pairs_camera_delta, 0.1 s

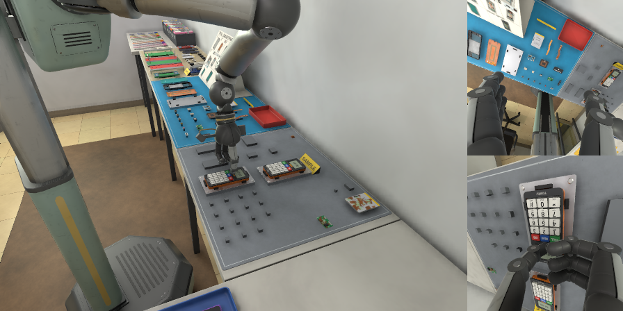R -4 43 856, 12 96 26, -34 -21 92, 0, tips 0 -1 146, 23 11 108, 0 11 108, -23 11 108. L -60 -542 1033, 0 83 56, 65 43 -63, 126, tips 0 76 145, 23 -74 147, 0 -74 147, -23 -74 147. Base. Camera 557, 0 -83 -56

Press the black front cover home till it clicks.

R: position x=-2 y=-18 z=-4 rotation rx=+2.0 ry=-0.4 rz=+0.5 thumb thumb_x=+0 thumb_y=+3 thumb_z=+2 index index_x=+0 index_y=+0 index_z=+0 middle middle_x=+0 middle_y=+0 middle_z=+0 ring ring_x=+0 ring_y=+0 ring_z=+0 | L: position x=+2 y=+0 z=-1 | base forward=+0 left=+0 turn_left=+0.0
